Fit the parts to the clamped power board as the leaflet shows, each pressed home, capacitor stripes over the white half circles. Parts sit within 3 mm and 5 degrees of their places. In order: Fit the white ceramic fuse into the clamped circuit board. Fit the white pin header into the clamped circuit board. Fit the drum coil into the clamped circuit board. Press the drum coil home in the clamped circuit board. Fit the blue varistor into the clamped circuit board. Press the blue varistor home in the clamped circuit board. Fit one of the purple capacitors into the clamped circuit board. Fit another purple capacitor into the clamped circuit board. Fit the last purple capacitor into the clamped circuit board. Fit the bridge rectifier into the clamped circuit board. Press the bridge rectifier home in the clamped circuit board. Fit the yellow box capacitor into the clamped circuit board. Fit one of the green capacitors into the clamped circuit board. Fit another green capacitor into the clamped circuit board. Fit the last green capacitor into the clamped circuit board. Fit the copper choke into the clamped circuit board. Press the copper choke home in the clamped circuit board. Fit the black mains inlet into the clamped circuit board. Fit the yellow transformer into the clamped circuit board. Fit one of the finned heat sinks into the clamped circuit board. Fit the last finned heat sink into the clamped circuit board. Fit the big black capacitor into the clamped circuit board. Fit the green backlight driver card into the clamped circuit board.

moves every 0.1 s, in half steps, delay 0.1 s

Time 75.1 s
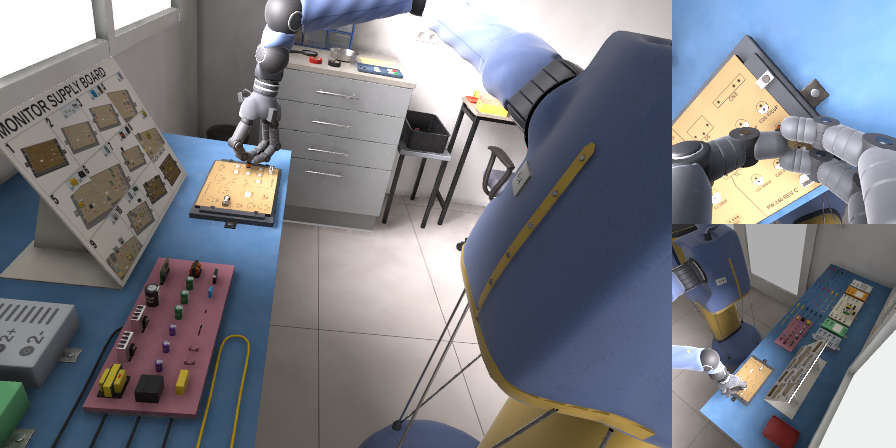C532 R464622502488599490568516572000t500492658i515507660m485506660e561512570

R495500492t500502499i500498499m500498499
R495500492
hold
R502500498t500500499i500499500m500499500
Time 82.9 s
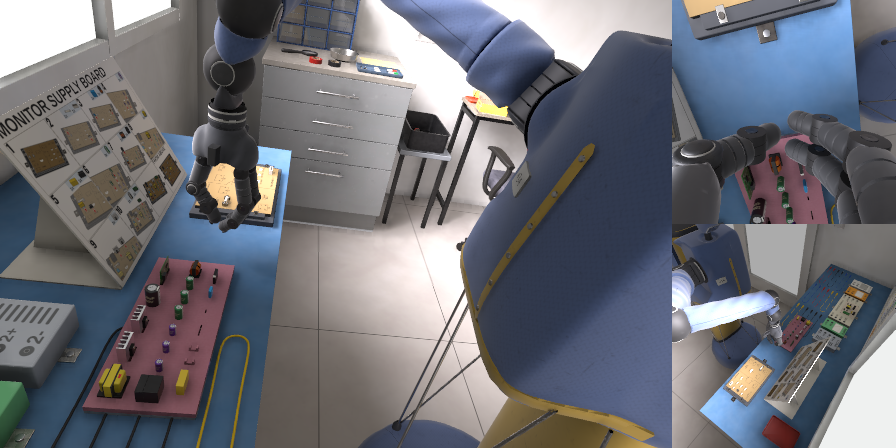C532 R465609413498600500597502475004t500485676i515513678m485512678e500489511

R503496457500516498500e486484461
R504498459500514498500e482502468
R502498460500514498500
R501498458500514498500
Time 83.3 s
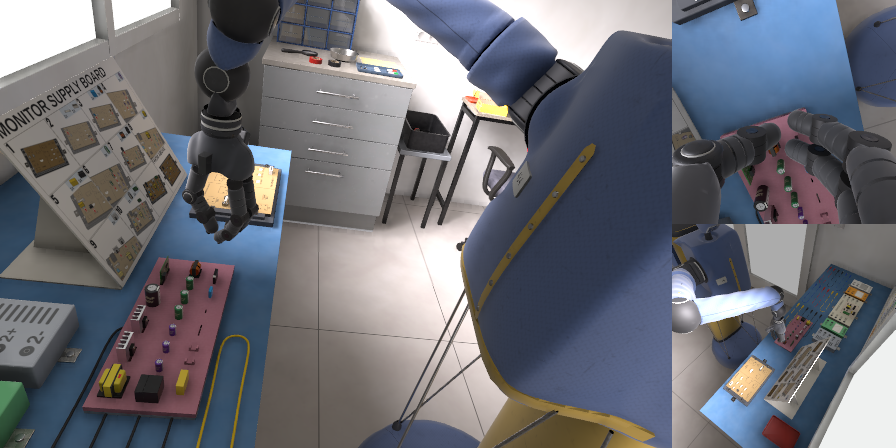C532 R466609404500600500593500464004t500485676i515513678m485512678e496485502

R503498457500514498500
R503498457500514498500
R501500458500514498500
R501500458500512500500
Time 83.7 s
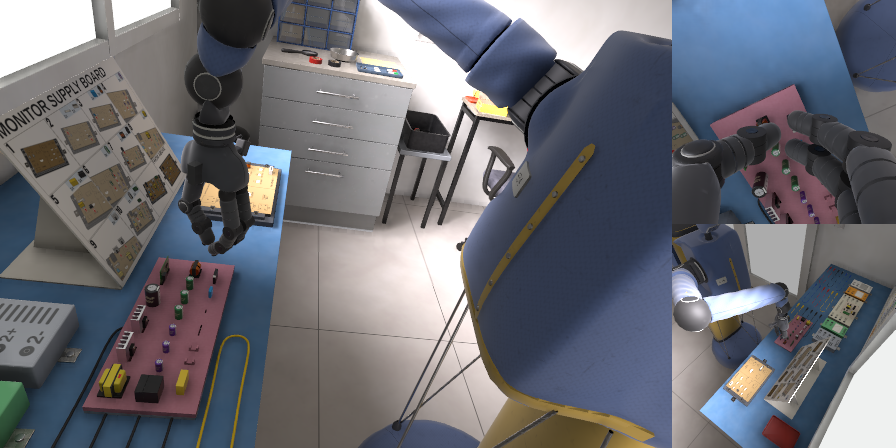C532 R466609396501600500589499454004t500485676i515513678m485512678e492486495

R504502459502512500500e482506464
R504504459500512498500e484504464
R503508457500510498500e482510468
R504510461500510498500e483516470
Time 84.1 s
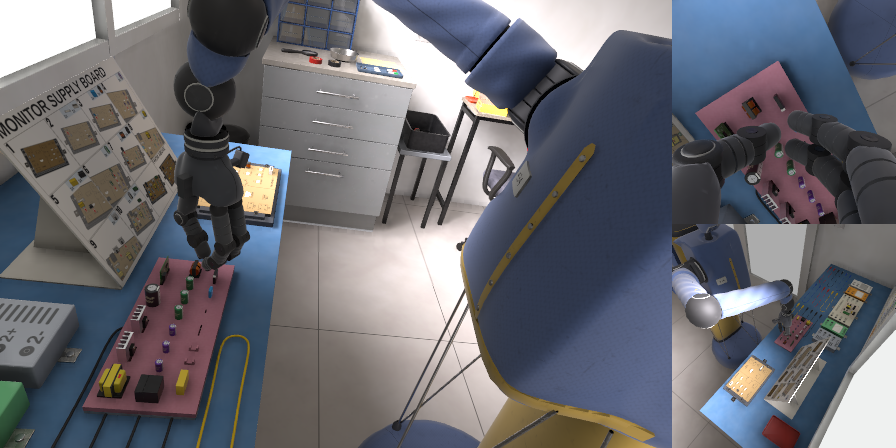C532 R466610387503600500584498446004t500485676i515513678m485512678e488487486

R504516465500510500500
R501520476500508500500
R502520484500506500500
R501510492
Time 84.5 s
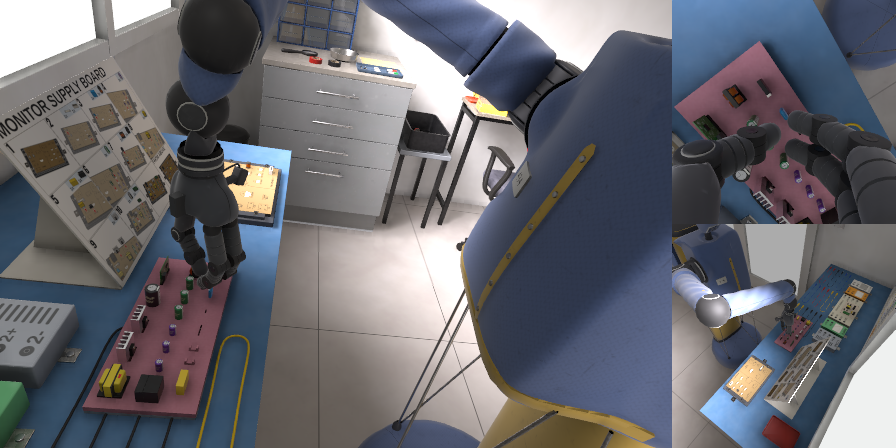C532 R466614381504600500580497441004t500485676i515513678m485512678e485490480

hold
hold
hold
R502504498500498500500
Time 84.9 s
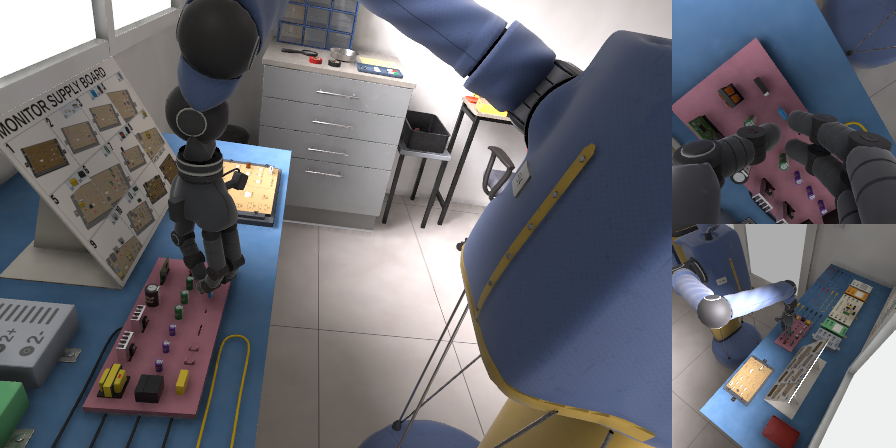C532 R466615381503600500580497440004t500485676i515513678m485512678e484491479

R502512500
R502520500500498500500
R502524500
R504524498
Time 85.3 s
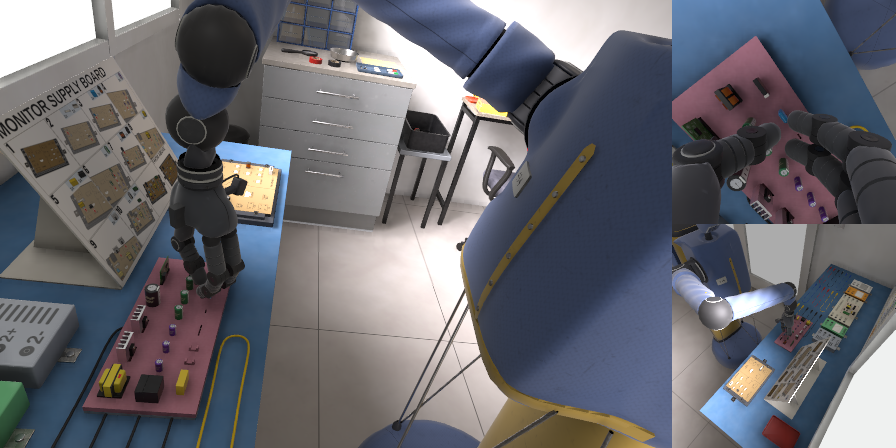C532 R466618381504600500581497441004t500485676i515513678m485512678e483493479

R504522498
R502516498
R502510498
R502504498
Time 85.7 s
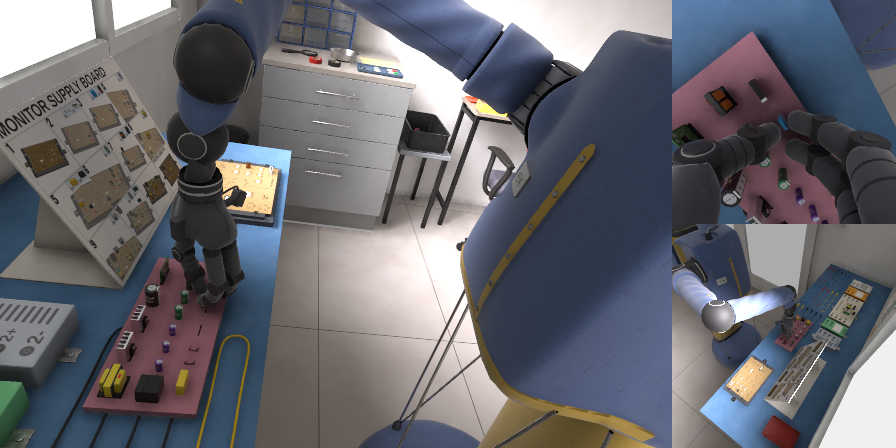C532 R467623381504600500581497441004t500485676i515513678m485512678e482497479

hold
Rt500503500i500496500m500497500
Rt500504500i500495500m500496500
Ri500495500m500496500
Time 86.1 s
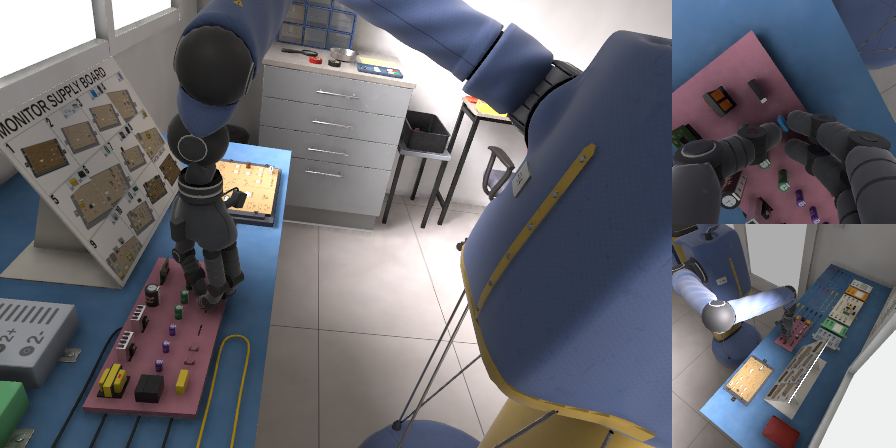C532 R467623381504600500581497441002t500487676i515511678m485511678e482497479

Rt500504500i500496500m500496500
Rt500501499i500498499m500499499
Rt500505498i500495498m500497499
Rt500508496i500493496m500496497
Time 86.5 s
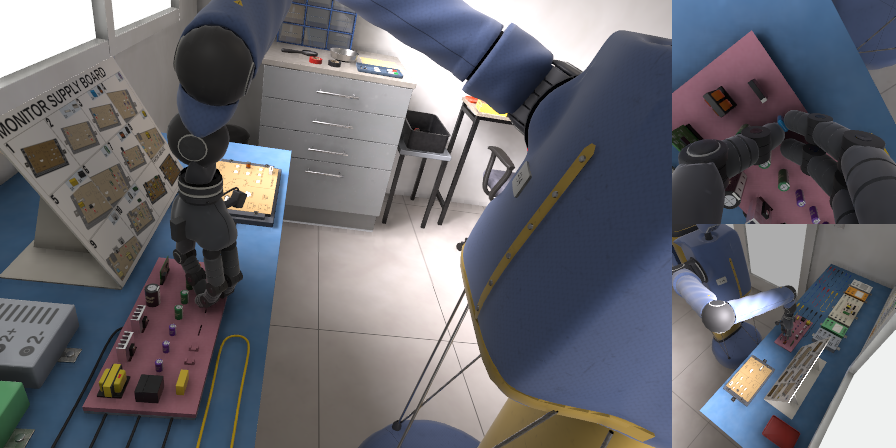C532 R467623381504600500581497441000t500489676i515509679m485507677e482497479

Rm500496498
Rt500508496i500492496m500496498
Rt500507497
Ri500491497
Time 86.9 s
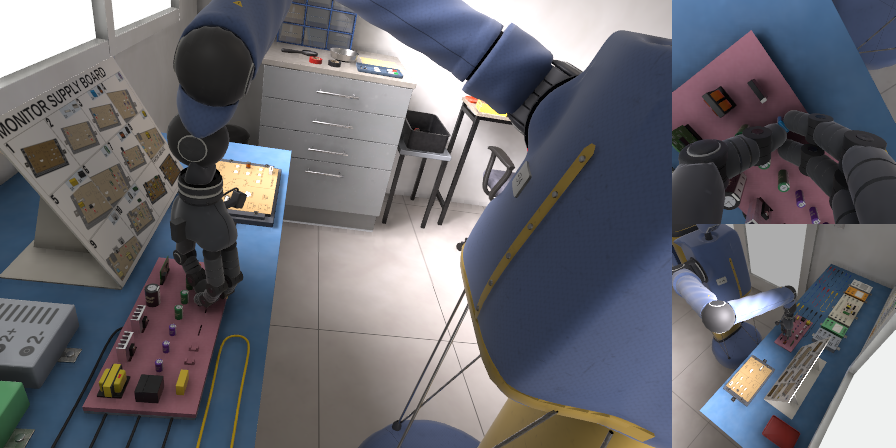C532 R467624381504600500581497441000t500491675i515509678m485505676e482497479

R502496498
R502492498
R502486500
R502482500
R502478498e506484501
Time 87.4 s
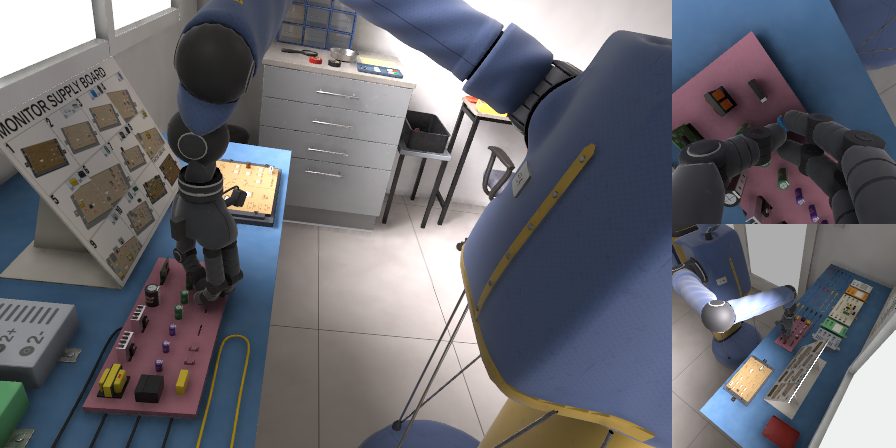C532 R467622381504600500581497441000t500491675i515509678m485504676e482497479

R500476498
R500482498
R502494498
hold
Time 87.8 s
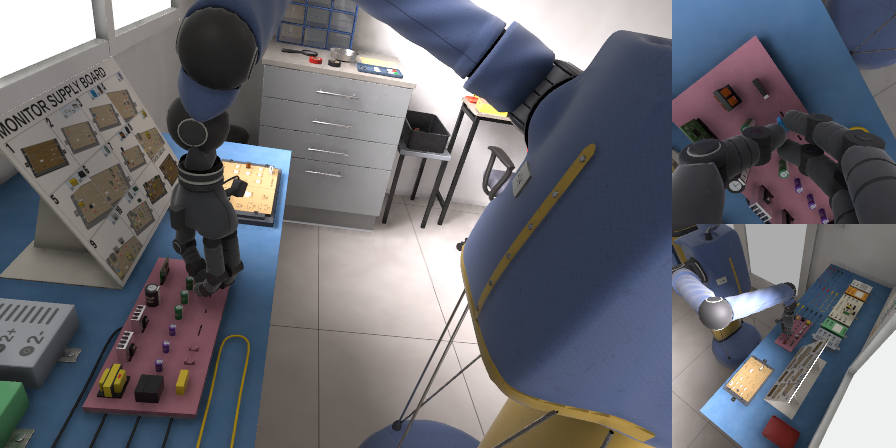C532 R467618381503600500581497441000t500491675i515509678m485504676e483493479

hold
hold
hold
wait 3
R502480502
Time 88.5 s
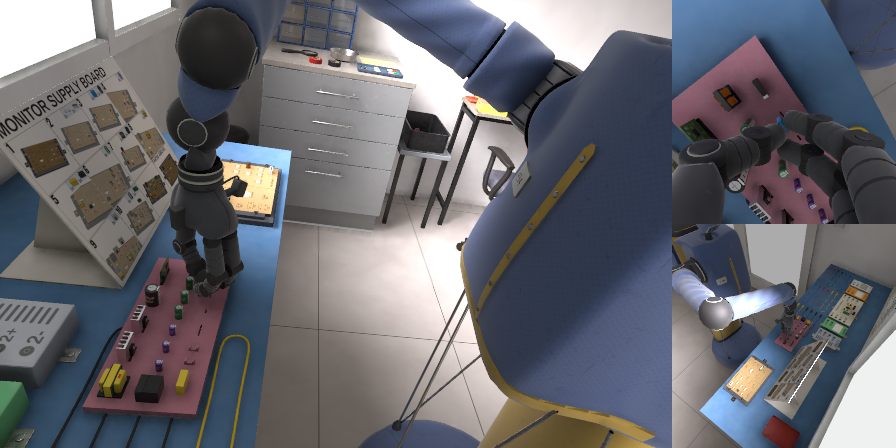C532 R467618381504600500581497441000t500491675i515509678m485504676e483493479

R503460510
R500454538500502498500
R499460566
R498474589502502496500e537486578
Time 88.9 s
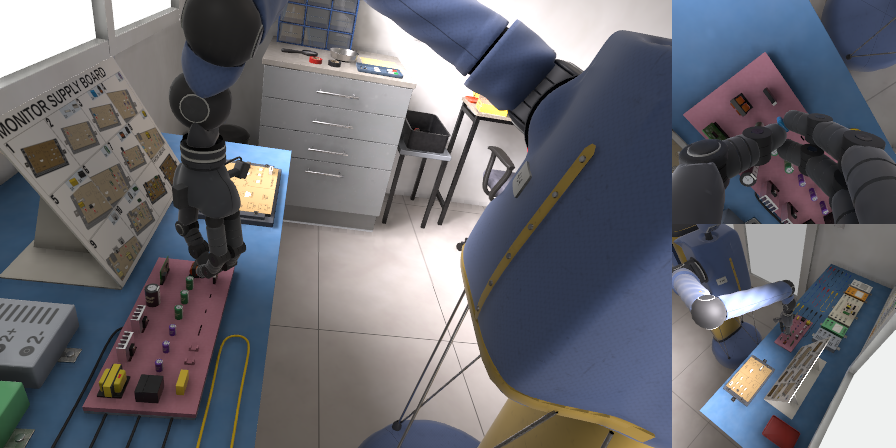C532 R467611387504600500580497440000t500491675i515509678m485504676e486490484

R498484597502504496500e539492578
R497492599502504496500e539500580
R497496601502504496500e539506578
R497498603504504496500e540506576
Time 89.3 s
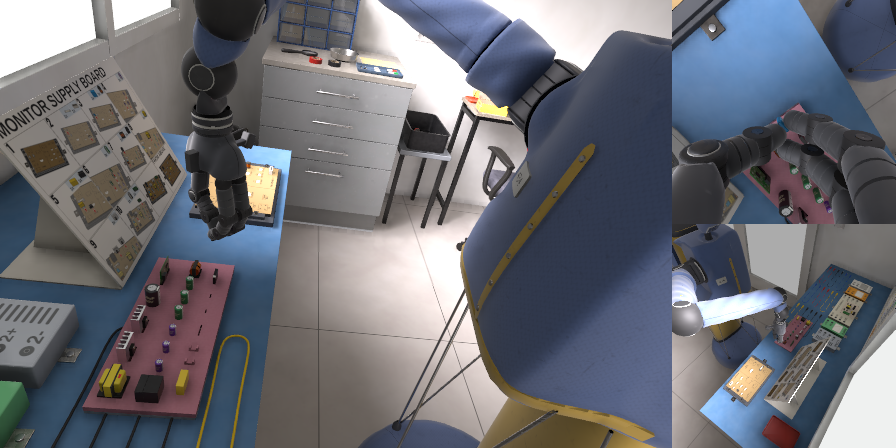C532 R466609408507600500579495439000t500491675i515509678m485504676e495488501

R499498603504504496500e542508572
R499500601501504494500e549488561
R497502601501504494500e552472551
R497506599504504496500e546486549
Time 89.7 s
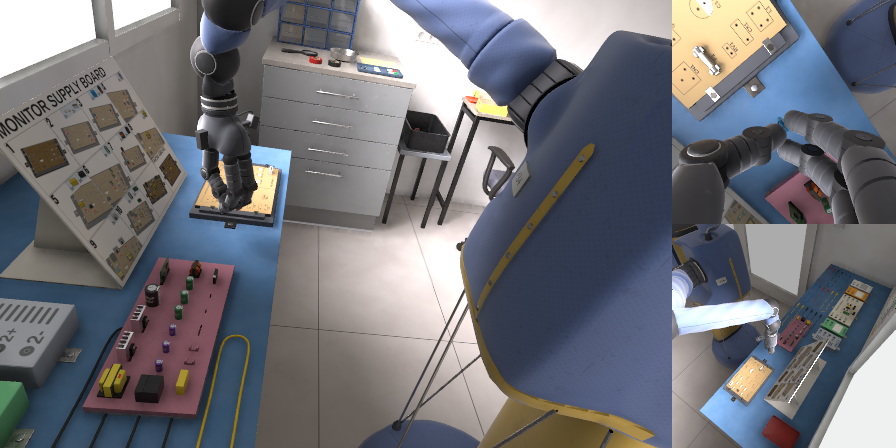C532 R465609431511599500577492436000t500491675i515509678m485504676e505487517

R500514591e536510550
R500524574502502498500e525520542
R500532554502502498500
R499536528
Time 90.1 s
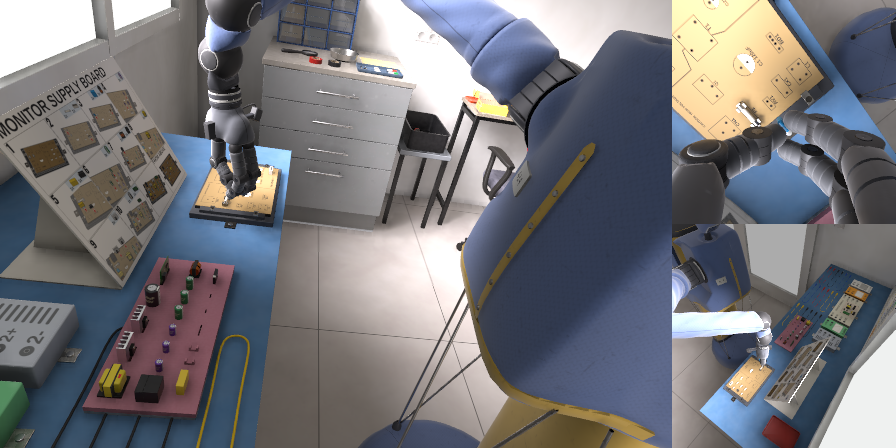C532 R464614449513599500575490435000t500491675i515509678m485504676e514487528

R499530508t500506498i500490496
R502516500
hold
hold
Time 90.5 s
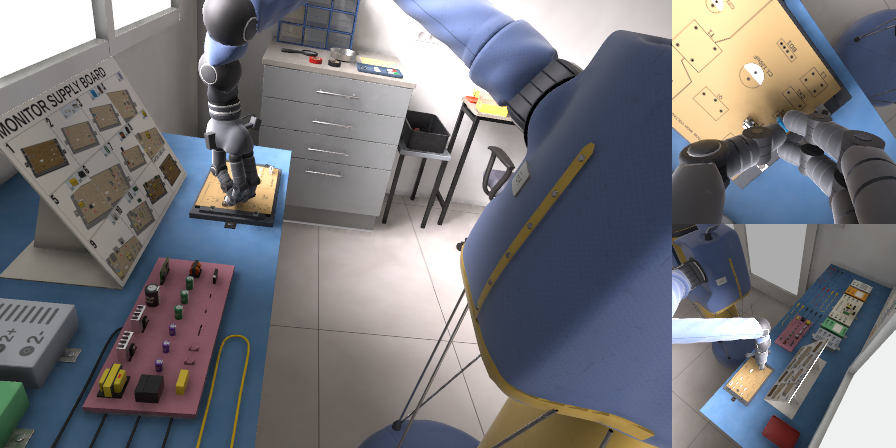C532 R464619452514599501575490434000t500491676i515508678m485504676e513491530

hold
R500498500498504504500
R500500500497508506500
R502500502497508506500
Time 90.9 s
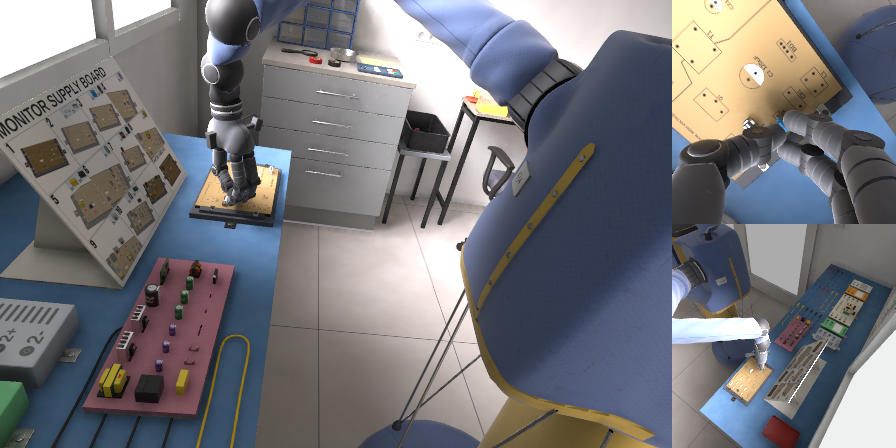C532 R464619452512599500574491433000t500491676i515508678m485504676e514491531

R502500500
R502500498498502502500
hold
R502498498
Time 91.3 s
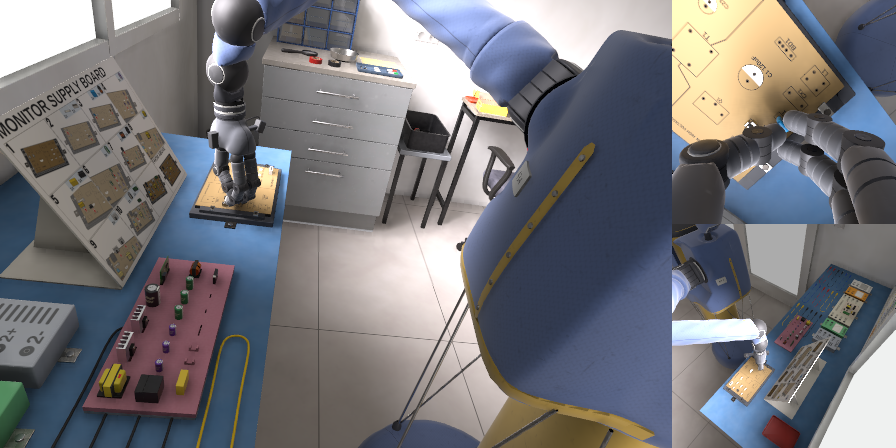C532 R464620452509600498572492431000t500491676i515508678m485504676e516493534

R502500498
hold
R502500498
R502500498
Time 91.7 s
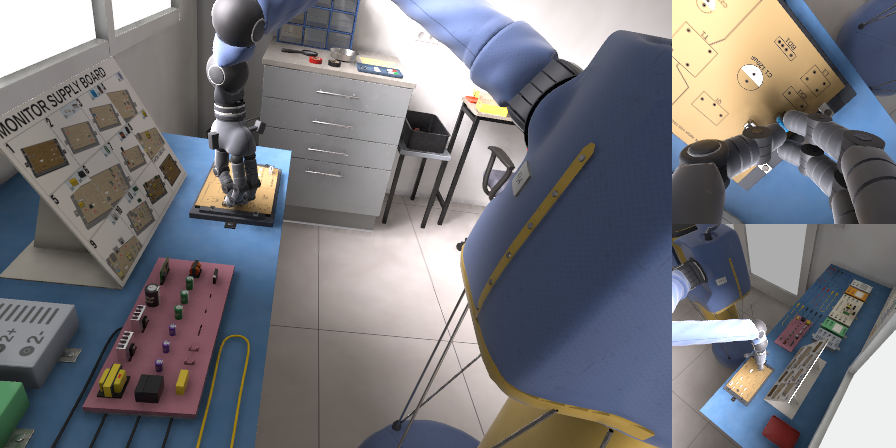C532 R464621452509600498572492431000t500491676i515508678m485504676e516493534

R502502498
hold
hold
hold
R504498498500492500500
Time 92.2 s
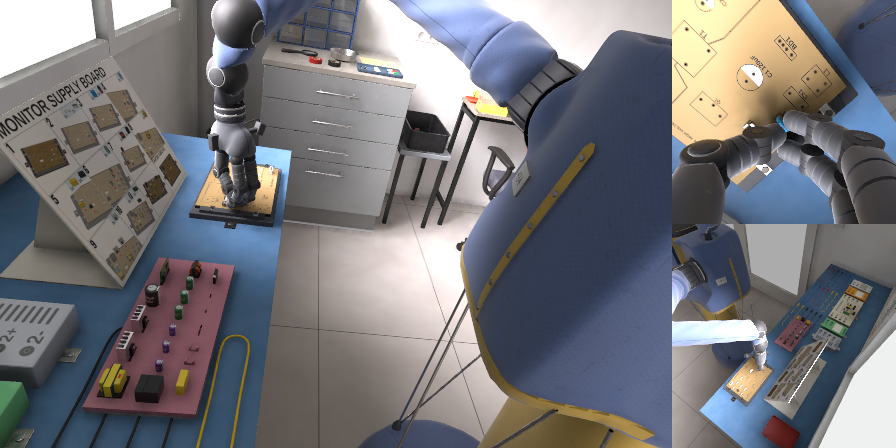C532 R464621452509600498572492431000t500491676i515508678m485504676e516494534

R504498498500484500500t500505498i500493497
Rt500502499i500497499m500499500
Rt500499500i500501500m500501500
Rt500498500i500502500m500502500
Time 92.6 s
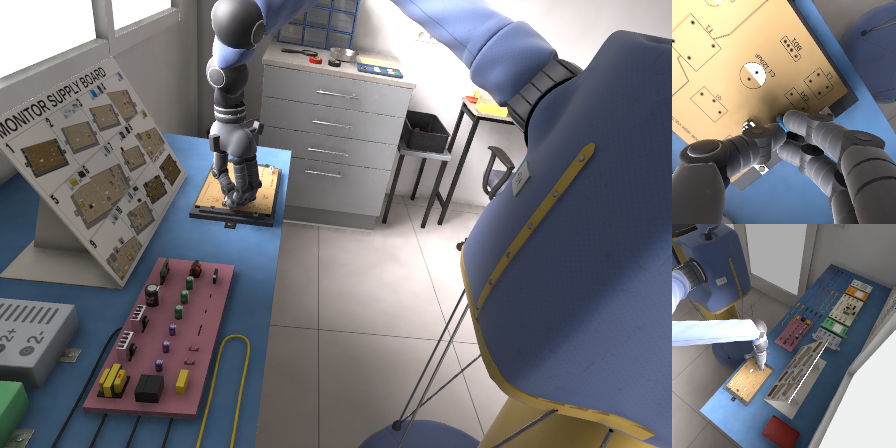C532 R464621452509600498576492436000t500490676i515509678m485504676e515493534

Rt500496500i500503500m500504500
Rt500496500i500504500m500504500
Rt500496500
hold
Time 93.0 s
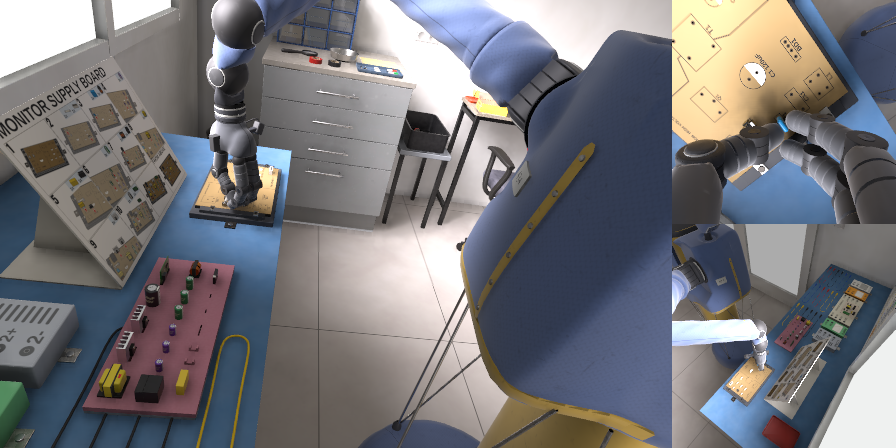C532 R464621452509600498576492436000t500488675i515512678m485508676e515493534

R502498496t500497501
Rt500497501
Rt500497501
hold
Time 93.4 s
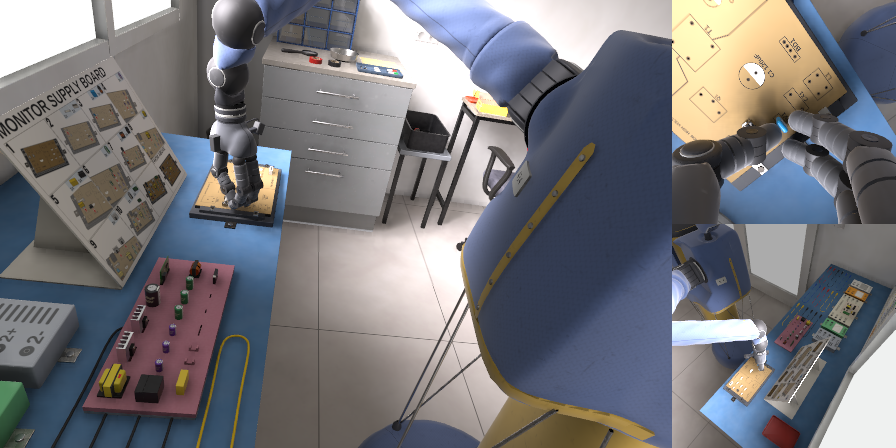C532 R465621452509600498576492436003t500486675i515514679m485509676e515493534

R502494498t500497501
R500488498
R500482498
R502478498e508488501
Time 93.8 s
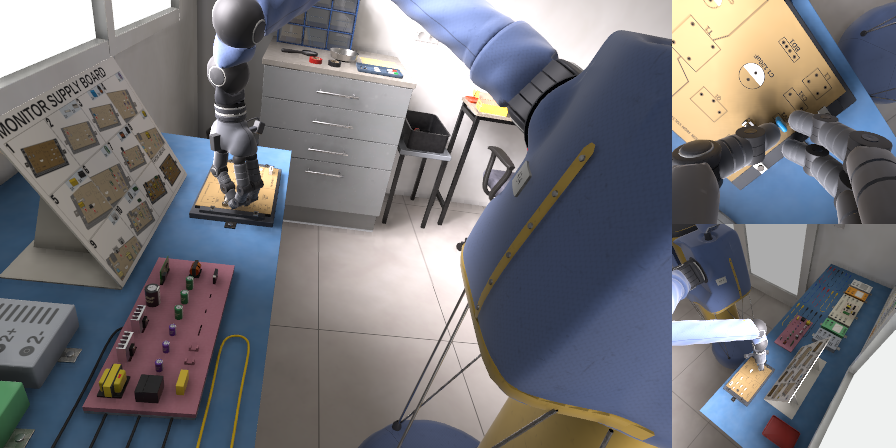C532 R464620452509600498576492436005t500484676i515514679m485509676e516493534

R504478498500498502500t500503500i500495499m500500502e508488501
R504484498501488506500t500504500i500494499e509492505
R504492500501478510500i500494500m500499502e511494509
R506496499503474512500t500504500i500496500m500497500
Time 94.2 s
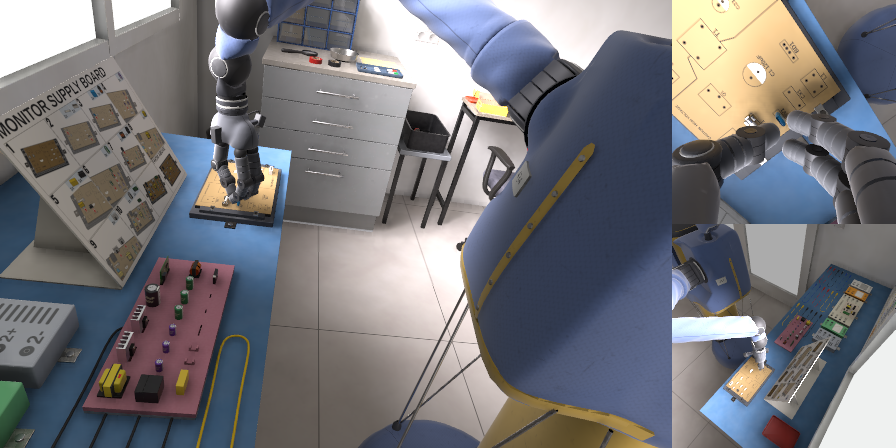C532 R465617452507600499579493439002t500486676i515511678m485510677e517490534

R508496501503474512500t500504500m500497500
R508496501503474512500t500504500
R508498501501474512500t500501500i500498500
R506498499501474512500t500503498i500496498m500496498
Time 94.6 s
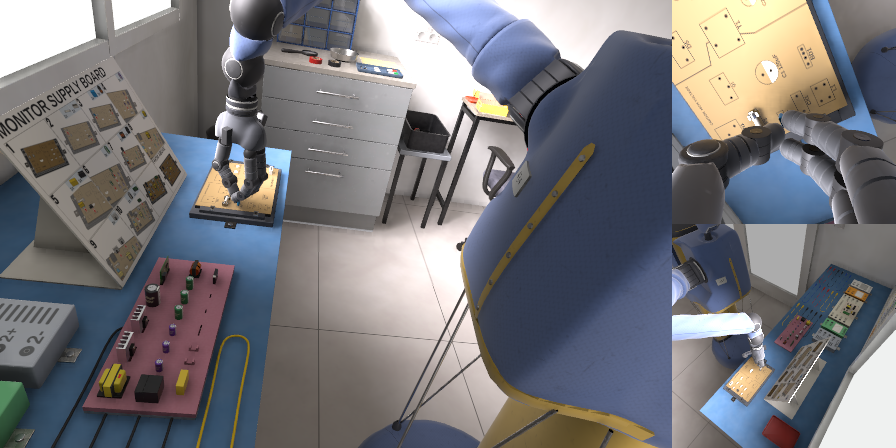C532 R466617452499600501589502455000t500490676i515507678m485507678e520488535

R506500499503474512500t500507496i500493497m500493497
R506500499503474512500t500508496i500493497m500493497e513498511
R508500501503474512500t500505499i500496499m500496499
R508498501501474512500t500500501i500500501m500500501
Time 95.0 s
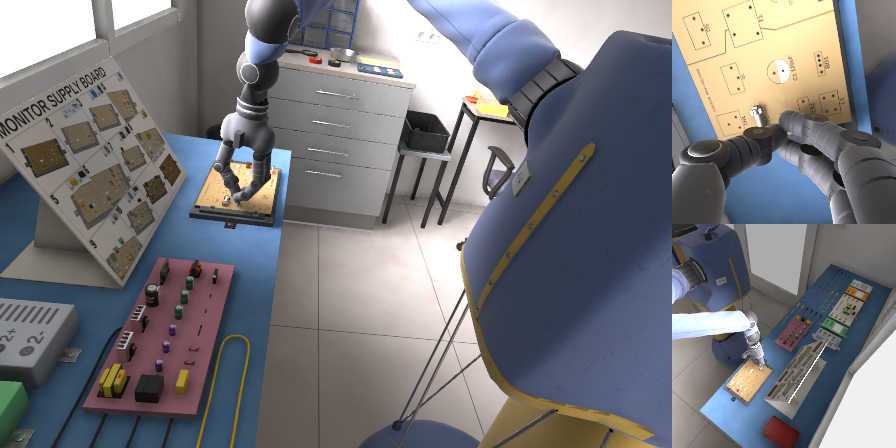C532 R466617453490599502596510474000t500492675i515504677m485504677e522488537

R508500501501474510500
R506500499501476510500
R506500499503480510500i500500499m500500499e513528527
R506500499503480510500e511544531
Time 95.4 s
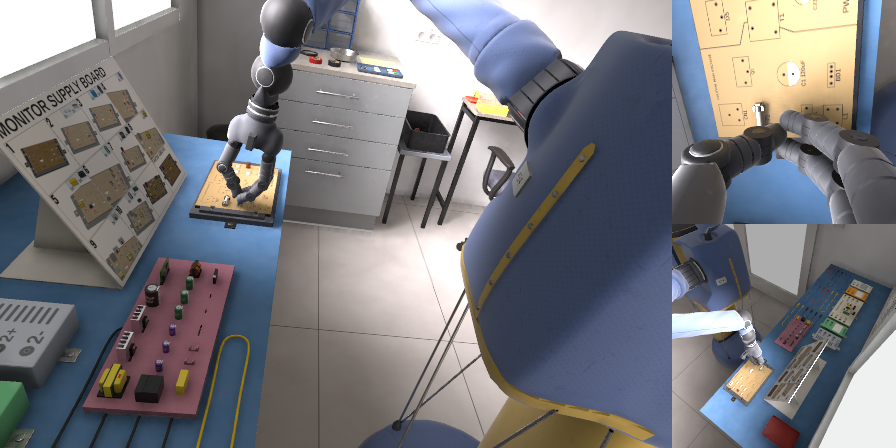C532 R467617453482598500598518493000t500491676i515505678m485505678e526489541

R506502499501482508500
R504500500501488506500t500502500i500499500m500499500
Rt500502499
R502498498500500500500
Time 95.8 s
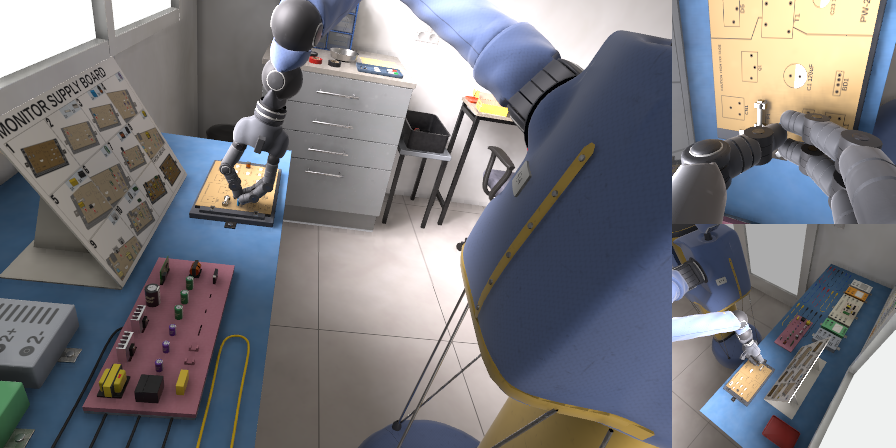C532 R468618454476597499597524505000t500492676i515506678m485506677e528495545

Rt500500499m500499500
hold
Rt500501500
Rm500499499
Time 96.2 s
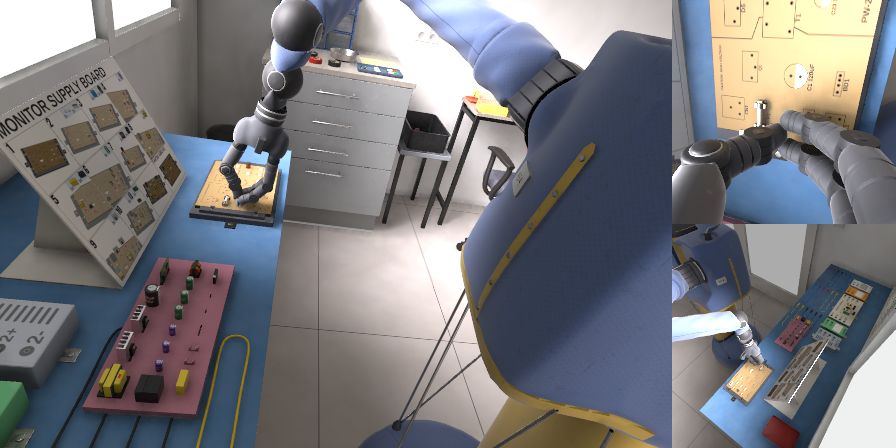C532 R468618454476597499597524505000t500491676i515505678m485505678e528495546

hold
hold
hold
Rm500499500
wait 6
Rt500500499
hold
Rt500501500
Rt500502499i500499499
hold
R504500498t500501500
R506502497t500501500
R504502498
R502504498t500504498i500497499m500497499
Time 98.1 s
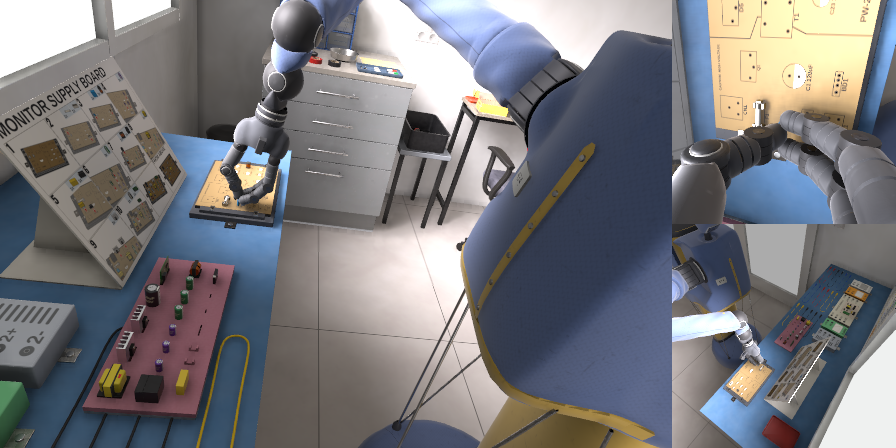C532 R468619454476597499597524505000t500491676i515505677m485505678e528495546

R502508498t500507497i500495498m500494498
R504512498t500508496i500494497m500494497
R504516498
R504518500
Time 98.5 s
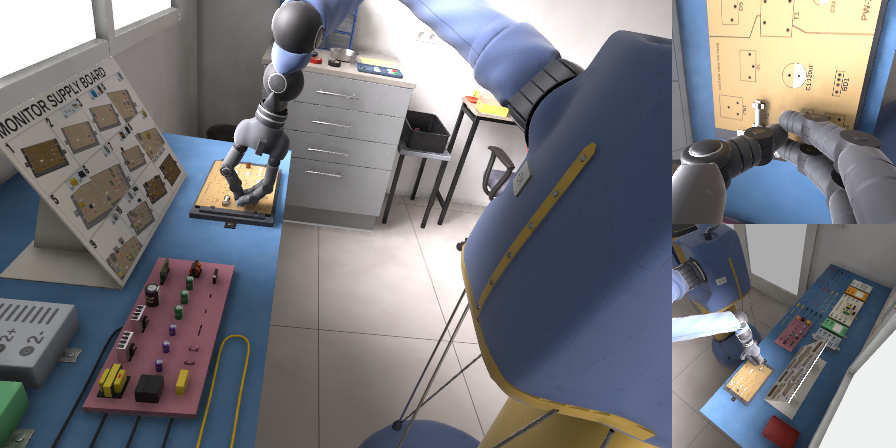C532 R468619454476597499597524505000t500492675i515504677m485504677e528495546

R504518500t500507498i500495498
R504512500
R504500500
R504494498
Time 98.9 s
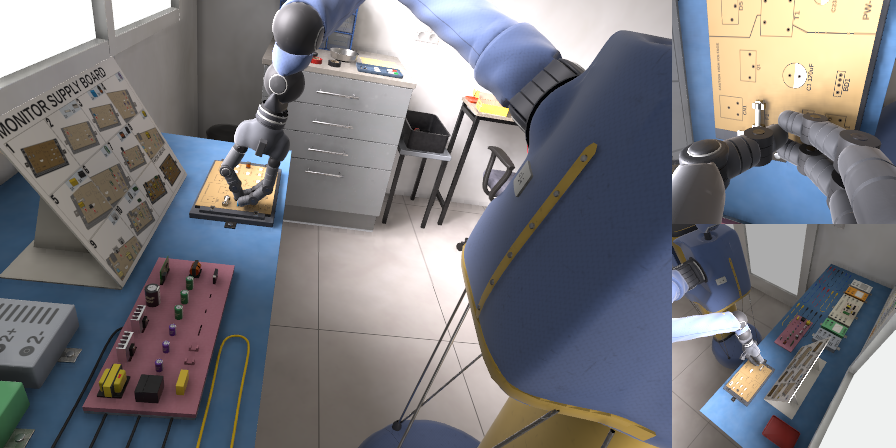C532 R468619454475597499597525505000t500492674i515504677m485504677e528496546

Rt500507497i500496498
R504496498m500496498
Rt500502499i500499500m500499500
Rt500499500m500500501
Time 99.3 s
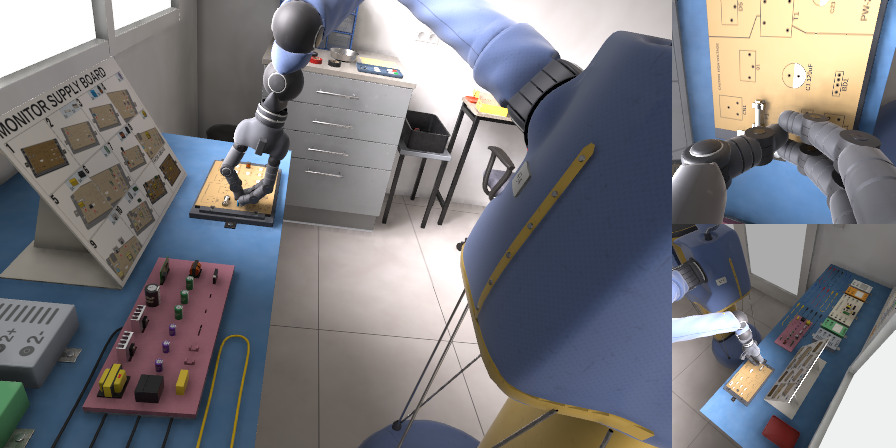C532 R468619454476597499597524505000t500493675i515504677m485504677e528496546

R502488496t500499500i500500501m500501500
R501468494t500496500i500504500m500504500
R499454474500498498500t500493501i500509501m500509501
R498458440499494494500t500492501i500511501m500510501e471462457
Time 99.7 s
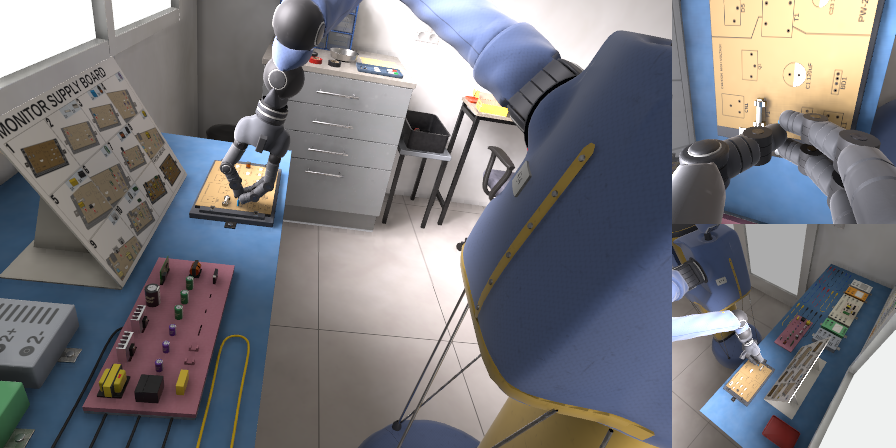C532 R468616453476597499597524505000t500491675i515505678m485505677e529494546

R492472408501490492500
R491484394501488492500i500504500
R492492390499488490500
R494496390499488490500e433488417
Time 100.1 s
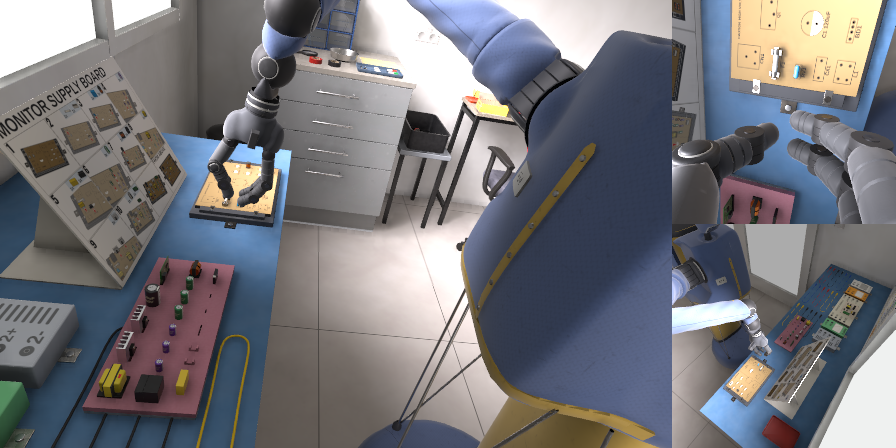C532 R467610436481598498598519511009t500483676i515515679m485515678e518486532

R492498388499486488500e434490411
R492498388499486488500e436500412
R492496386497484488500e442502414
R492498388497484488500e446504413
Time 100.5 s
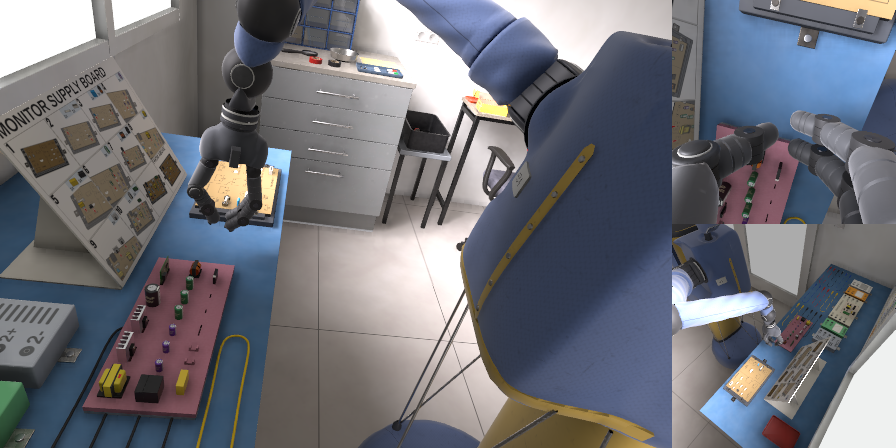C532 R465610413490599496597510521010t500483676i515515678m485515678e503484511

R494498388499484488500e448508409
R492498390499486488500e452510409
R492498388499486488500e456510406
R492498390499486490500e460512406
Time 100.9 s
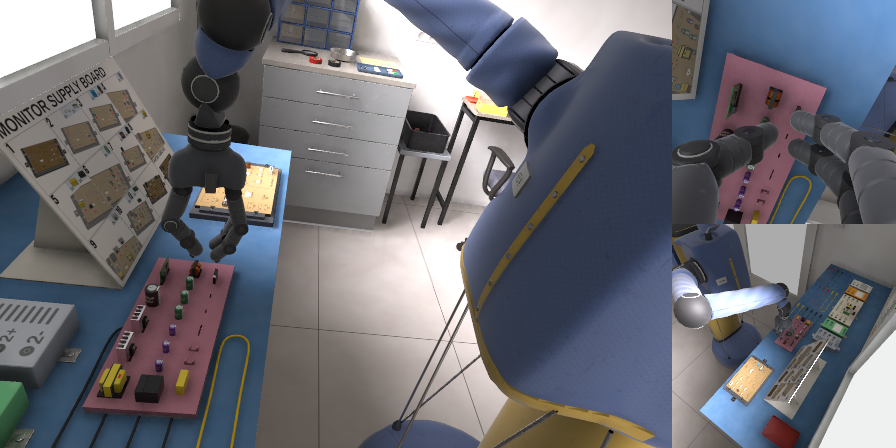C532 R464610389500600495595501532010t500483676i515515678m485515678e491484490

R494500390499486490500e463514403
R492500392497488492500e470516405
R493506398497490492500e472520410
R495514416497492494500
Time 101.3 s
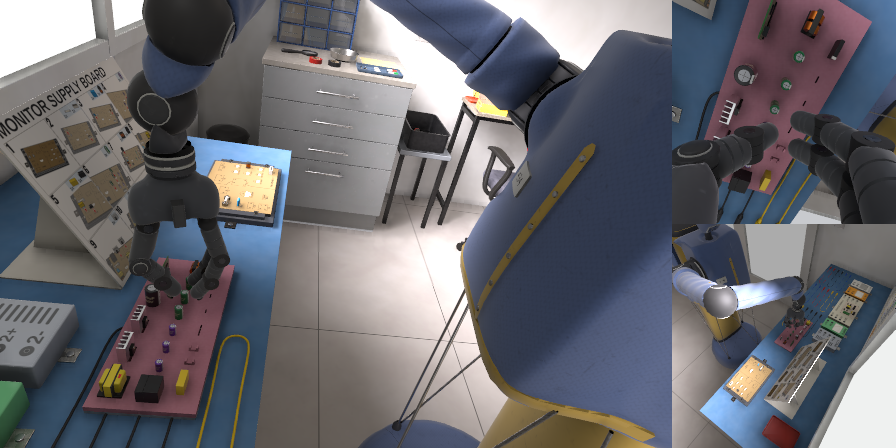C532 R462610365509599495591494541010t500483676i515515678m485515678e484486468

R497520436500494496500
R500524462500496498500
R502522482
R501512494
